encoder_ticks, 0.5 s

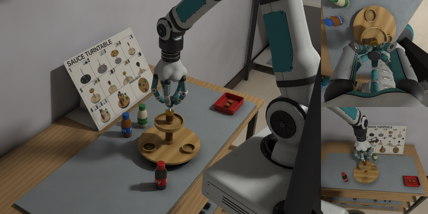R joints 5 17 117 0 46 -165, 519 -38 236, 0 0 -100, -94 34 0, 29, tips 0 -22 146, 21 -7 147, 13 19 147, -13 18 147, -22 -7 146. Torso joints 748. Base. Camera -256 758 931, 60 -58 -55, -70 -72 0
2103,2242,3379,2048,2570,169,29,0,-22,146,21,-7,147,13,19,147,-13,18,147,-22,-7,146,748,0,0,2048

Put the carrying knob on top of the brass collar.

2105,2253,3379,2049,2559,167,14,0,-7,138,-1,1,134,0,0,134,0,-1,133,-1,1,134,748,0,0,2048
